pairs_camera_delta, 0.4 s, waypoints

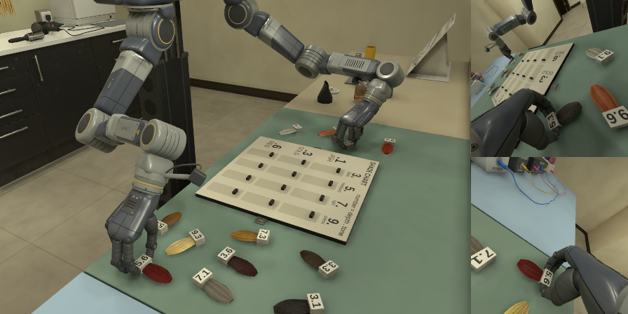R -182 199 695, 1 88 47, -52 41 -75, 27, tips 15 26 124, 24 68 125, 6 68 125, -10 40 63, -21 39 56. L 354 -44 1127, 2 88 48, 89 -23 40, 27, tips 16 -25 124, 23 -67 125, 7 -67 125, -10 -40 63, -21 -40 56. Base. Camera 524, -2 -88 -48

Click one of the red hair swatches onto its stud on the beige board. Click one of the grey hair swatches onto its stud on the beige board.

R: position x=+21 y=-36 z=-17 rotation rx=+0.0 ry=-7.0 rz=-3.8 grip=-15 thumb thumb_x=+1 thumb_y=+19 thumb_z=-6 index index_x=-1 index_y=-10 index_z=-3 middle middle_x=+0 middle_y=-11 middle_z=-4 ring ring_x=+0 ring_y=+1 ring_z=-4 little little_x=+0 little_y=+1 little_z=-3 | L: position x=-8 y=-28 z=-32 rotation rx=+0.0 ry=-1.9 rz=-1.0 grip=-15 thumb thumb_x=+1 thumb_y=-19 thumb_z=-6 index index_x=-1 index_y=+9 index_z=-2 middle middle_x=-1 middle_y=+12 middle_z=-4 ring ring_x=+0 ring_y=+0 ring_z=-4 little little_x=+0 little_y=+0 little_z=-2
